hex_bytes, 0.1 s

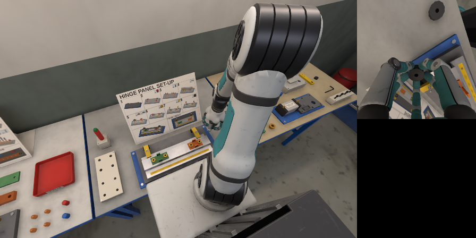R 183 726 458, 0 100 0, -91 0 -41, 30, tips 0 -22 146, 20 -6 146, 14 19 146, -15 20 146, -22 -7 146. Base. Head -23 55. Camera 818, 0 82 57, 100 0 0

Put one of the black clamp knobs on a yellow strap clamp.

7DD8B87B280B80167DE75800800800800800800800800800800800800800800800800800800800800
